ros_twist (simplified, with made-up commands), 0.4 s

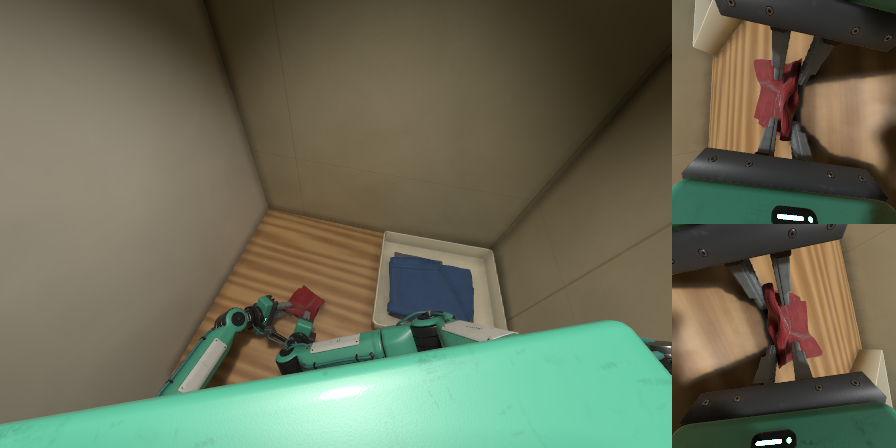R 421 49 25, 74 -16 -65, 54 -42 73, 22. L 466 113 25, 34 -67 -66, -55 43 -72, 20. Base. Head -9 52. Camera 128 -10 905, 61 -9 -79, -15 -99 0

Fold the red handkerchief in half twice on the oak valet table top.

right_twist: {linear: {x: 0.011, y: -0.009, z: 0.013}, angular: {x: 0.01, y: 0.00, z: 0.00}}
right_gripper: {position: 0.031}
left_twist: {linear: {x: 0.011, y: -0.008, z: 0.014}, angular: {x: 0.00, y: 0.00, z: 0.00}}
left_gripper: {position: 0.034}
cmd_vel: {linear: {x: 0.000, y: 0.000}, angular: {z: 0.000}}
head: {pan: 0.00, tilt: 0.00}
